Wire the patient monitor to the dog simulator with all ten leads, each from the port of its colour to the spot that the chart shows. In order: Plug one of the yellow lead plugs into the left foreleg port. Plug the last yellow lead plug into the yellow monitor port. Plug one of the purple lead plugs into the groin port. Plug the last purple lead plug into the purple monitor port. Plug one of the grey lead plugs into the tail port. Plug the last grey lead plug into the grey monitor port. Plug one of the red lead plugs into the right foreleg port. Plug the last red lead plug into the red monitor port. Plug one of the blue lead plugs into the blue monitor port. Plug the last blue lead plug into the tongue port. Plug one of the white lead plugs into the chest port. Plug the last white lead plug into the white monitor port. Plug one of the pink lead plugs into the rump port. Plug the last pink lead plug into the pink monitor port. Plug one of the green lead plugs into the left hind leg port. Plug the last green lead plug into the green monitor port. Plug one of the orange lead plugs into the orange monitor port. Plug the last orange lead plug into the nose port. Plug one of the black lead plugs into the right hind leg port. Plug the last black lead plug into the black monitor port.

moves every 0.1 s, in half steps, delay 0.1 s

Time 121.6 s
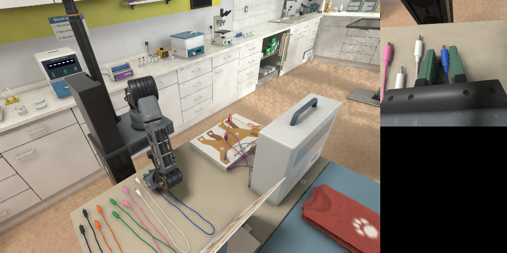C536 R437671398437553556567500575017e450573413

hold
hold
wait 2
R500486500
R500464500
R500436503
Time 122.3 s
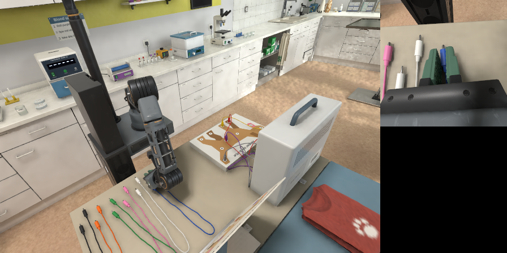C536 R437670398437553556566500575012e450572413

R503418503500498500500
R520414503500486500500
R541418506501470501500
R565436510501452501500
R582456510500440503500
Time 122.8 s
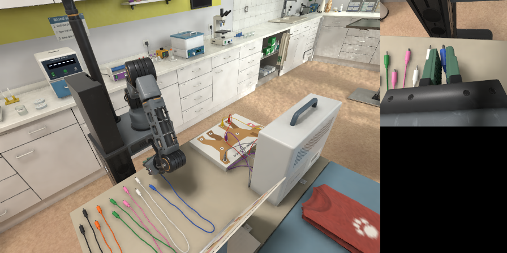C536 R441649398431554548557500582012e450558424

R589468509500436503500
R592470509500434500500
R593470510500432500500
R592470511500434500500
R593470510500436500500
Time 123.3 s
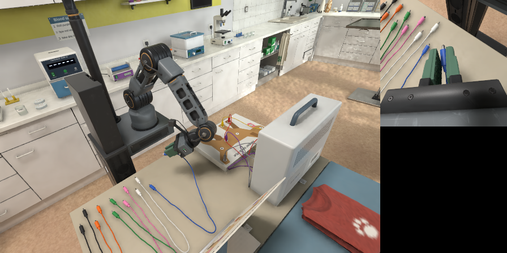C536 R466639401415553499499500600012e463552441

R595472509500436500500
R599474510500434500500
R601476511499432499500
R598482511499434499500
R598488511500434500500
